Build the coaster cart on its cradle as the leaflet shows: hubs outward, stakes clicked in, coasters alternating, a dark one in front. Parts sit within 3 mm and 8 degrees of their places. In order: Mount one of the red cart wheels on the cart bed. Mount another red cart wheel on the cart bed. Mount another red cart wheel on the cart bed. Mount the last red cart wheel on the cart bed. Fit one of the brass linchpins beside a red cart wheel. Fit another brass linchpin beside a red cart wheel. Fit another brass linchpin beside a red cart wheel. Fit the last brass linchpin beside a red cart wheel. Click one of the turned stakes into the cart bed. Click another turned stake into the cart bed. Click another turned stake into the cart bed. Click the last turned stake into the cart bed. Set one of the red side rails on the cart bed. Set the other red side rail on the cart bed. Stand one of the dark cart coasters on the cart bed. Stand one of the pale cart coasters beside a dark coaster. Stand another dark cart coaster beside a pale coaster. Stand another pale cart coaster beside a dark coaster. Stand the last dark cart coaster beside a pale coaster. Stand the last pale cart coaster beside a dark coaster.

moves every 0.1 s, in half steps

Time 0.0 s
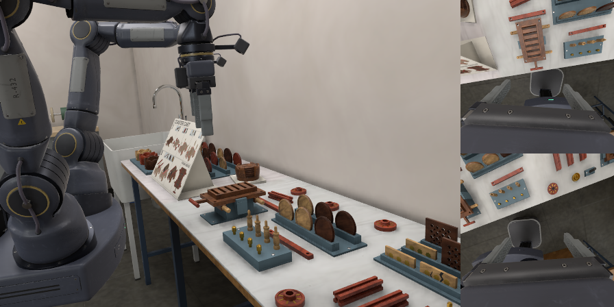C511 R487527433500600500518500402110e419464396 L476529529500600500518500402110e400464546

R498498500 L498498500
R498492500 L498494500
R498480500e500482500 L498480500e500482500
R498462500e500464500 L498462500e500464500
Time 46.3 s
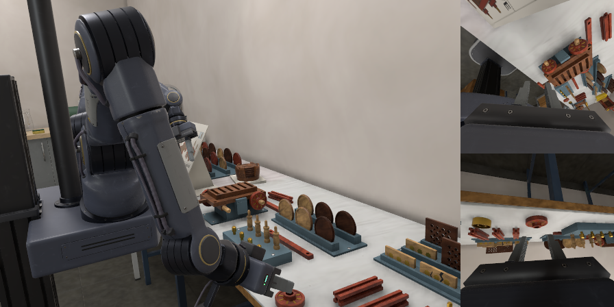C511 R518597410560559555432500574042e463488386 L459570566517588455592469475030e386473602

L473456526522536500500
L473458526522534500500
L473456526523534500500
L473456526524534498500
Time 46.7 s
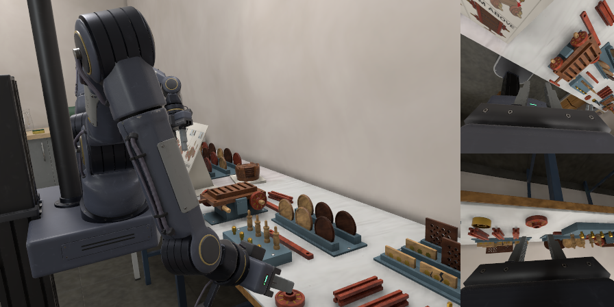C511 R518597410560559555432500574042e463488386 L455562571509593464584474452030e383465592

L473456526522534498500
L473456526522534500500
L473456526522534500500
L474456529523534500500
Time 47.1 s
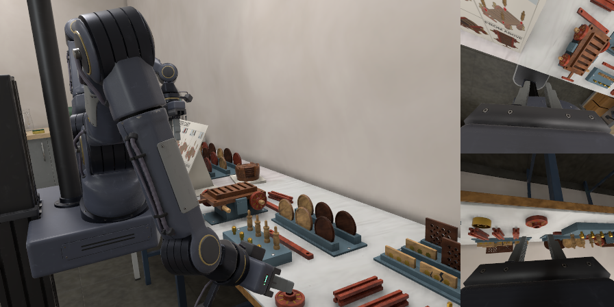C511 R518597410560559555432500574042e463488386 L449552577502598481567484427030e379458579

L474456529523536500500
L475456527522534500500
L478462524520530499500
L482468519516524497500e504482416
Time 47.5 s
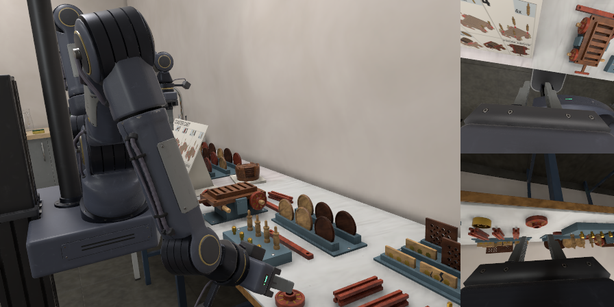C511 R518597410560559555432500574042e463488386 L445544581500600494550495413030e379451558

L489482511509514499500e502492454
hold
L499500504
hold
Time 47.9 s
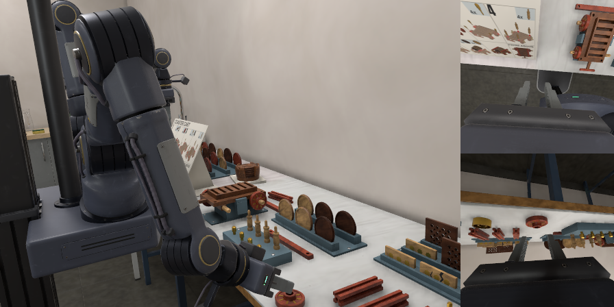C511 R518597410560559555432500574042e463488386 L443541583500600500542500409030e380450552

hold
hold
hold
hold
